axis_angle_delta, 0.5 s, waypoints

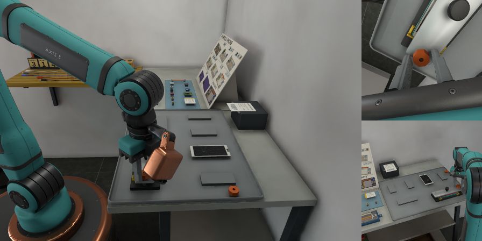R 432 -239 59, 0 0 -100, 81 59 -1, 34. Camera 404 -705 473, 22 85 -49, 97 -23 3

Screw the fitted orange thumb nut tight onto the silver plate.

position: 0.0 0.0 0.0; rotation: 0.00 0.00 1.00 64.1
